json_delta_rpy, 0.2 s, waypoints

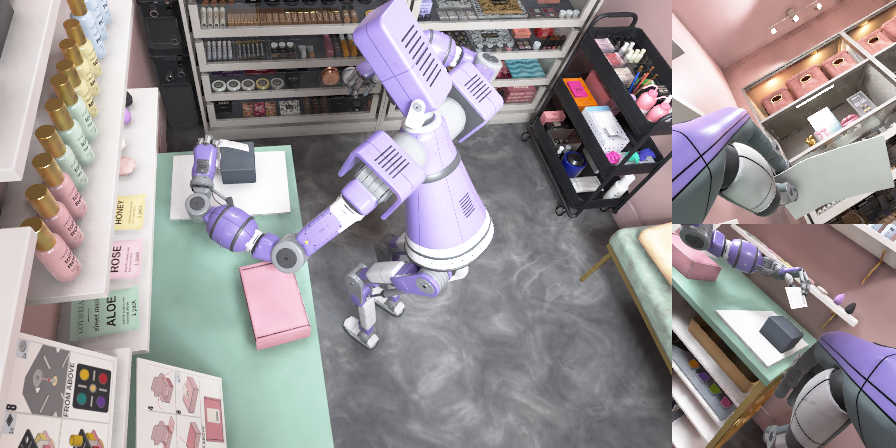R 413 -202 992, 8 24 -97, 30 92 26, 30, tips 15 25 124, 21 69 125, 4 69 125, -13 69 122. L 560 317 1024, 59 -70 -41, -26 31 -91, 0, tips 16 -42 124, 22 -52 125, 4 -52 125, -12 -47 122. Base. Camera -299 893 2180, 30 -45 -84, -75 -66 8

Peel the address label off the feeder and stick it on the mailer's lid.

{"right": {"position": {"x": 0.2, "y": 0.3, "z": 0.0}, "rotation": {"roll": 0.3, "pitch": 0.0, "yaw": -0.3}, "thumb": {"thumb_x": 0.2, "thumb_y": -0.1, "thumb_z": 0.0}, "index": {"index_x": 0.0, "index_y": 0.1, "index_z": 0.0}, "middle": {"middle_x": 0.0, "middle_y": 0.1, "middle_z": 0.0}, "ring": {"ring_x": 0.0, "ring_y": 0.1, "ring_z": 0.0}}, "left": {"position": {"x": 0.2, "y": -0.1, "z": -0.5}, "rotation": {"roll": 0.1, "pitch": 0.1, "yaw": 0.1}, "thumb": {"thumb_x": 1.9, "thumb_y": -18.6, "thumb_z": -8.4}, "index": {"index_x": -1.6, "index_y": 12.7, "index_z": -5.4}, "middle": {"middle_x": 0.5, "middle_y": 6.3, "middle_z": -3.1}, "ring": {"ring_x": 0.0, "ring_y": 0.1, "ring_z": 0.0}}, "base": {"forward": 0.9, "left": -4.2, "turn_left": 3.6}}
